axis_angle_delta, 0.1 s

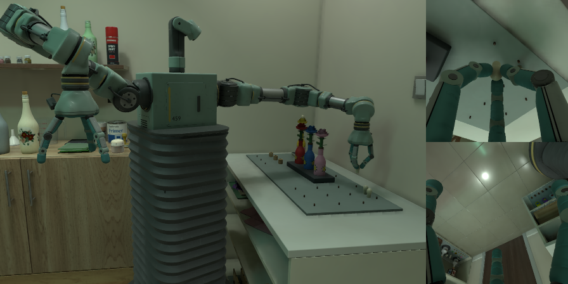R 388 -426 280, 0 0 -100, 0 100 0, 142, tips 0 -82 147, 71 41 147, -71 41 147. L 396 648 111, 0 0 -100, 73 69 0, 12, tips 0 13 146, 13 -8 146, -12 -7 146. Base. Camera 1191 -551 451, -84 51 -19, 52 85 1

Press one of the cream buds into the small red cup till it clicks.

right position: 0.0 0.0 0.0; rotation: 0.52 -0.86 0.01 0.1
left position: -3.5 0.4 5.9; rotation: -0.67 0.74 0.08 0.2; gripper: 0.1; thumb: 0.0 -1.2 -0.6; index: -1.5 0.9 -0.9; middle: 1.5 0.8 -0.9
base: 0.0 0.0 0.0
